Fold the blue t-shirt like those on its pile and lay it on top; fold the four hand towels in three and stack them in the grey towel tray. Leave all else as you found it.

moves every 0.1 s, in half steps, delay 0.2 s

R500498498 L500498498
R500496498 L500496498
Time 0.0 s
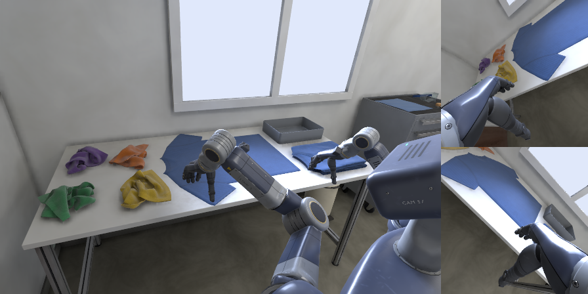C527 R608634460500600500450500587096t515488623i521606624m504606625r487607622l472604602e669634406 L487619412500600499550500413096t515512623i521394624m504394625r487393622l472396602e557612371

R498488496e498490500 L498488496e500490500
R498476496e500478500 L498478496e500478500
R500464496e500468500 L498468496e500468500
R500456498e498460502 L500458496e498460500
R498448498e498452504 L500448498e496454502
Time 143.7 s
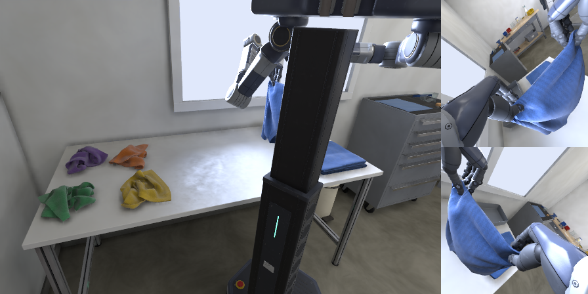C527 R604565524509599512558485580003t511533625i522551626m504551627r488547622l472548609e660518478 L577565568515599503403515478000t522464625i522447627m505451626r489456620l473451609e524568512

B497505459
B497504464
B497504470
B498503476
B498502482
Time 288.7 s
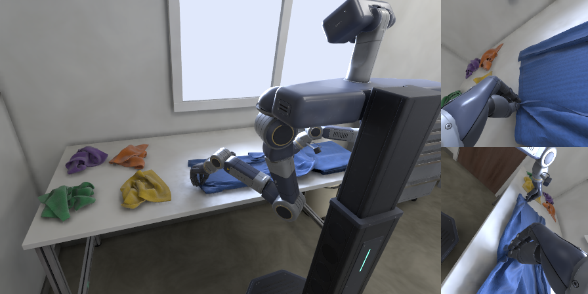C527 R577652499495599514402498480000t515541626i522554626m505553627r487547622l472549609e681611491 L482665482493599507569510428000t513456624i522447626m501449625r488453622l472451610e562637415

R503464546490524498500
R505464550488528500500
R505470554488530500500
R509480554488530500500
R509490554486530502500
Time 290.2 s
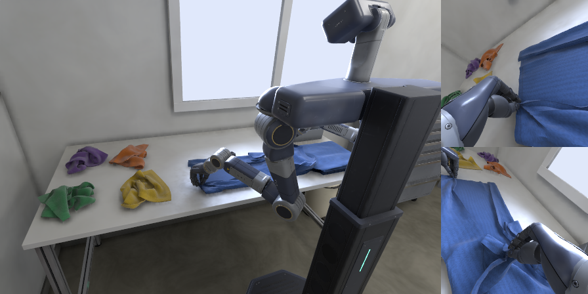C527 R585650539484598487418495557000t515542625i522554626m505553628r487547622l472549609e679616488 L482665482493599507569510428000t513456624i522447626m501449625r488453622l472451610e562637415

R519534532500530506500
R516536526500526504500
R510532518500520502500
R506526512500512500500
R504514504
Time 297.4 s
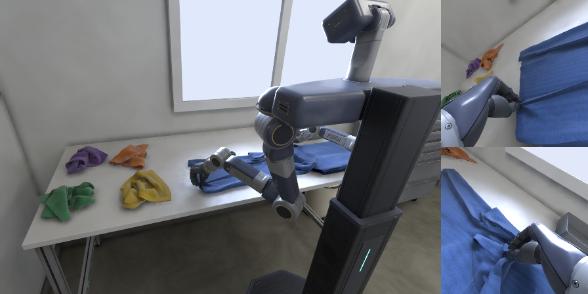C527 R590658546478597490436493577000t515542625i522554626m505554628r487547622l472549609e678621481 L482664482493599507569510428000t513456624i522447626m501449625r488453622l472451610e562637415

R501456450502480494500 L504486486
R499460446502478494500 L506486484
R499462444502478494500e520480506 L506486484
R501464442504476494500e520478506 L506488484
R501466438506476494500e518480504 L506490480
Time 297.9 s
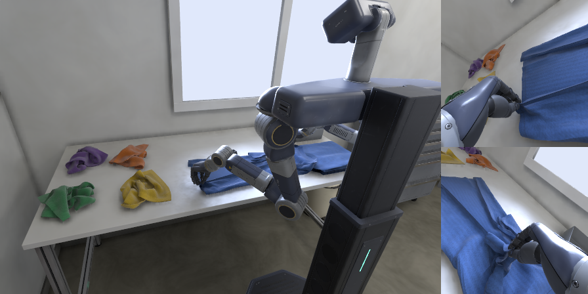C527 R591646533485598489422495563000t515542625i522554626m505554628r487547622l472549609e683617482 L483660479493599507569510428000t513456624i522447626m501449625r488453622l472451610e565636416

R501470436506476492500e516484502 L508492478
R503476436504476492500e514486500 L508492478
R503486434506476494500e514490494 L506494478
R501496434508476494500 L508498478
R503504438510480494500 L508500478
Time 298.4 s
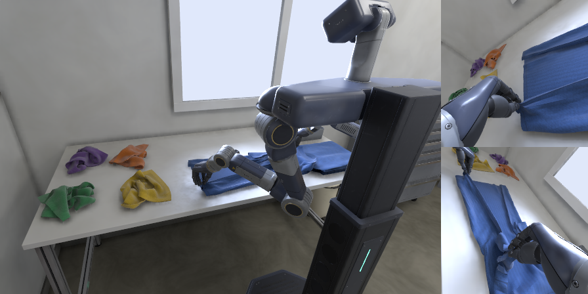C527 R592640516494600492410498543000t515542625i522554626m505554628r487547622l472549609e687613481 L485658473493599507569510428000t513456624i522447626m501449625r488453622l472451610e570634417

R503508442510482496500 L508500480
R503508452508486498500 L506500484
R501508464506490498500 L504500488
R500504480 L502498492
hold
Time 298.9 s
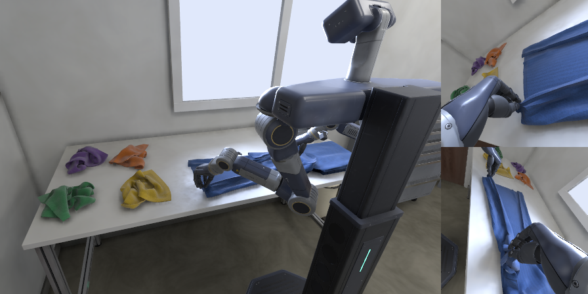C527 R593642502498600500404498529000t515543625i522554626m505554628r487547622l472549609e691613475 L487658469493599507569510428000t513456624i522447626m501449625r488453622l472451610e575632417

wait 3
R500500498
hold
hold
R502490498500496500500
R506478498500492500500
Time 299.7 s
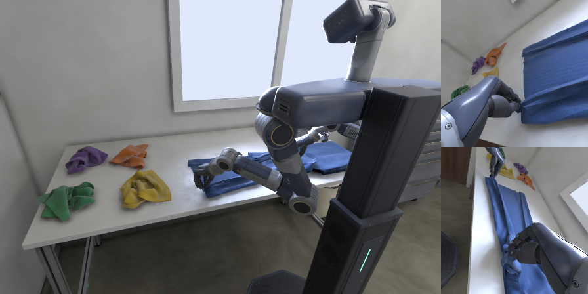C527 R593642502498600500404498529000t515543625i522554626m505554628r487547622l472549609e691613475 L487658469493599507569510428000t513456624i522447626m501449625r488453622l472451610e575632417

R508470498500490500500
R510466496500488500500
R512462492500488500500
R516462488500486500500
R516468482502486500500
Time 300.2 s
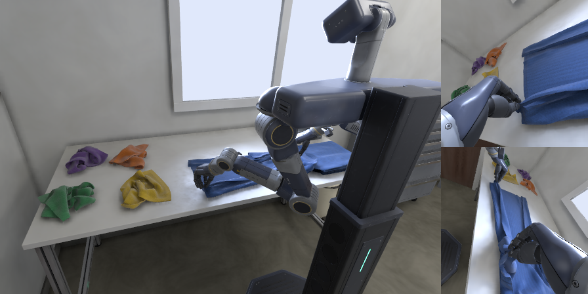C527 R596634501498600500402498519000t515543625i522554626m505554628r487547622l472549609e693609479 L487658469493599507569510428000t513456624i522447626m501449625r488453622l472451610e575632417

R518474476500488500500
R516480476500490500500
R512486480500492500500
hold
hold
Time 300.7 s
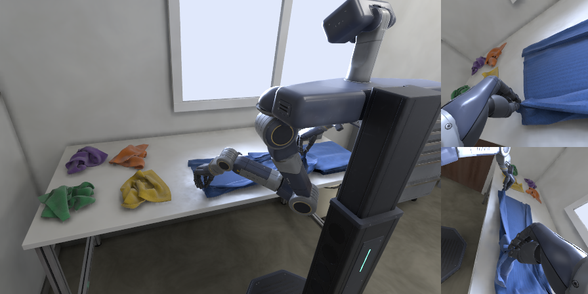C527 R600628496498600500400498509000t515543625i522554626m505554628r487547622l472549609e696605477 L487658469493599507569510428000t513456624i522447626m501449625r488453622l472451610e575632417

hold
hold
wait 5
R504496484 L498500498
R508494474
R504498480 L498500498
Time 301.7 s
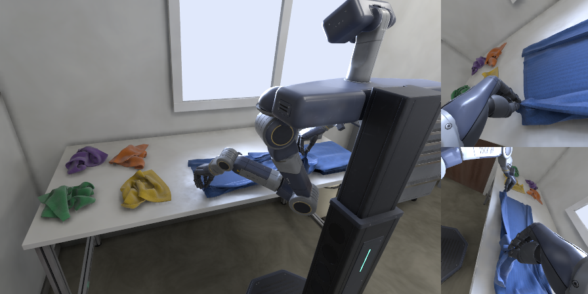C527 R600627495498600500400498508000t515543625i522554626m505554628r487547622l472549609e697605476 L487658469493599507569510428000t513456624i522447626m501449625r488453622l472451610e575632417

R500508496500504498500 L498500500
R494524520500506498500 L498500504500502498500
R489536540500508500500 L498500504
R487530546496512502500 L496500506500500500500
R487518548492516502500 L496502508
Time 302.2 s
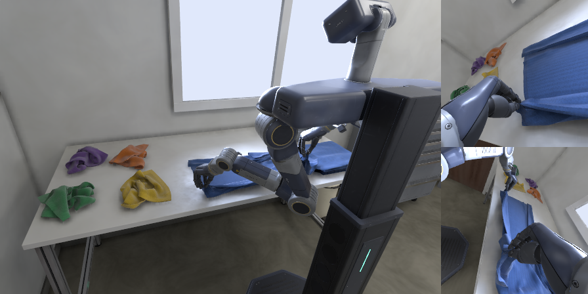C527 R600631496499600500401499512000t515543625i522554626m505554628r487547622l472549609e696607475 L487658469494600507568510427000t513456624i522447626m501449625r488453622l472451610e573633417

R487512550492518502500 L496502508
R487508552492520502500e484502526 L494502510
R489510552492520502500e486500524 L492504510
R489514550492518502500 L494504510
R489518548494520504500 L496506510
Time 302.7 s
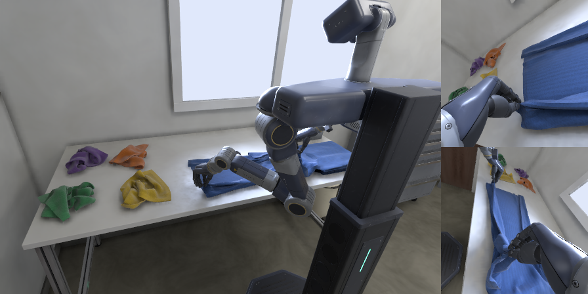C527 R596635510496600493404498528000t515543625i522554626m505554628r487547622l472549609e691609481 L486658472493600507568510428000t513456624i522447626m501449625r488453622l472451610e570634416

R491522546494520506500 L494506510
R491528544494520506500 L494506510
R493532542496522506500 L496508508
R495534538496522506500 L496508508e496500504
R495536534496520506500 L496508508
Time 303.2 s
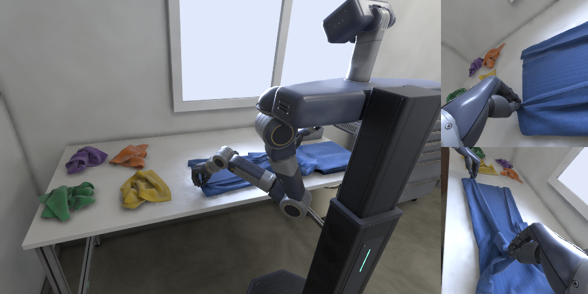C527 R593642523490599487411497545000t515543625i522554626m505554628r487547622l472549609e687613482 L484660476494600507568510427000t513456624i522447626m501449625r488453622l472451610e567635416

R497540532496518506500 L496510506
R496544528498516506500 L496510506
R496542522498516506500 L496510506
R498540518500514504500e490518484 L498510504
R500534514500510504500e494512488 L500508502
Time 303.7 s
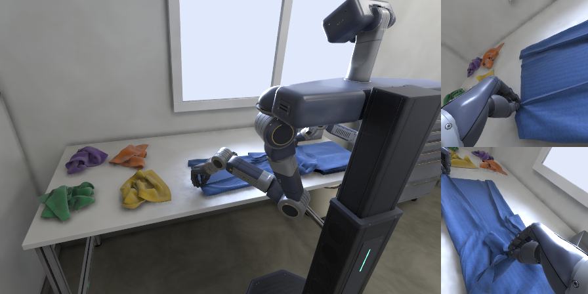C527 R592653533482597486420494560000t515542625i522554626m505554628r487547622l472549609e682619478 L483663478493600507568510428000t513456624i522447626m501449625r488453622l472451610e566636416

R500526508500508504500 L500506500
R500512502
R500502498500502500500
hold
R500498498
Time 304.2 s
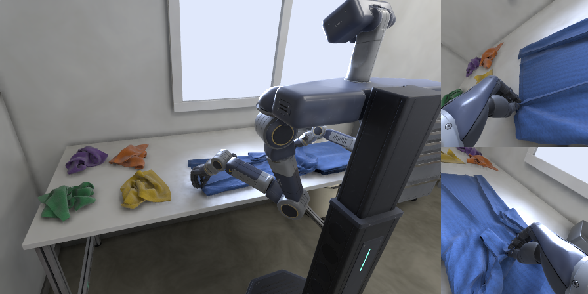C527 R592660536478597486426492566000t515542625i522554626m505554628r487547622l472549609e681622475 L483665479493600507568510428000t513456624i522447626m501449625r488453622l472451610e566636416

Rt506545473i497476488m500483490 L500500500t508459475
R500502498t504531483i498485492m500491493r500506500l499506501 Lt506472485i497518492m503505496r499494501l499495500
R500504498t501503496i499503498m499508498r500513501l498513501 Lt503499497i499497499m503491499r499486501l498487501
Rt500481499i499516499m499516499r499522500l500521501 Lt501519500i498485499m502483500r499478500l499481500
Rt500477500i498516500m499516499r501515500l501517500 Lt500523501i496483499m501484500r500482500l501482499
Rt500478500i499513500r501509499 L500496498t501521502i498485499m500489501r501491499l503492499
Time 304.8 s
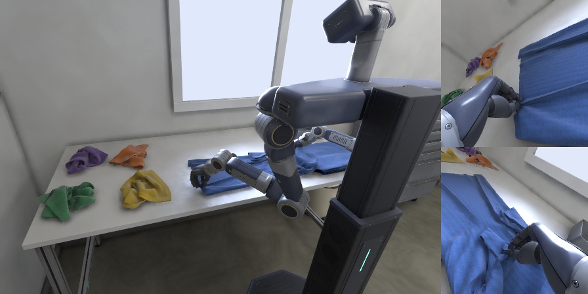C527 R592661536478597486426492566001t515543624i522558625m504559626r487556623l471559610e681622475 L483665479494600507568510428000t514456623i524445626m504443625r487443623l471442610e566636416

Rt500492500i500504500m500503499r500505499l501505499 L500492498t500508500i499494499m500496500r501497499l501495499
R500494498t500499500 L500490498i500499500
R500490498t500502501 L500488498t500499500l500498500
Ri500499500r500501500
R500496498t500501500
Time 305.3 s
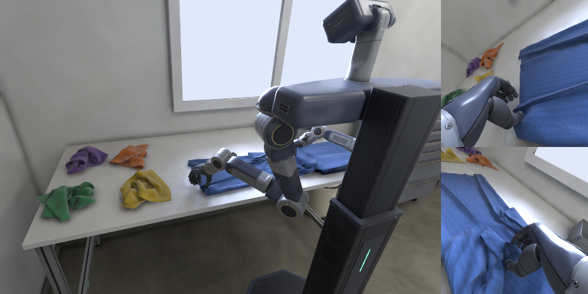C527 R592660536478597486426492566036t515521624i521572625m504571625r487571621l472574609e681622475 L483663479494600507568510428033t515477624i521429625m504429625r488429621l472428609e565636416

hold
hold
R498486498504502498500 L496484500500498500500
R498474496508506494500 L494468504
R498466492510508490500 L490458510500496498500
R496464490510510490500 L488456518498492498500
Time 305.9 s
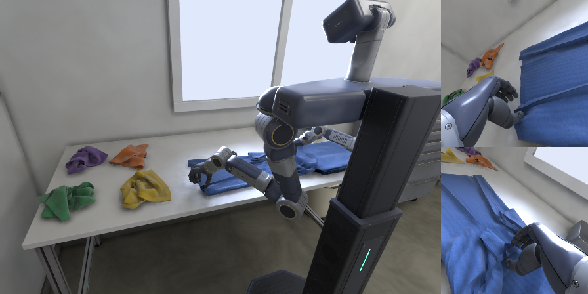C527 R592658536479597488426492567034t515522624i521571625m504571625r487572621l472574609e681621475 L482660479493600507569510428032t515477624i521430625m504429625r488429621l473427609e562637415

R494470490510510490500 L486462528498486498500
R494476486508510492500 L485470540498480498500
R494482482506512492500 L481476552498478498500
R492484480506512492500 L477478560500476498500e332476507
R492488478508510492500 L475480568502476498500e355464534
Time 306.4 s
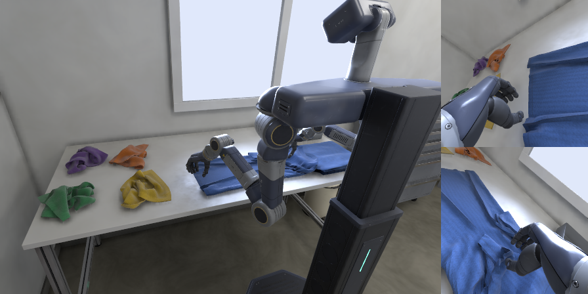C527 R591650533487599498432492573034t515522624i521571625m504571625r487572621l472574609e679623476 L479651487494600504577507437032t515477624i521430625m504429625r488429621l473427609e530640409

R492490476508510492500e488506502 L473484572502476498500
R494492476506510492500 L475488572500474498500
R494492476504510494500 L477492568500474498500
R492494472502510498500 L477496564502472498500
R494494470502510500500 L475500562502470498500
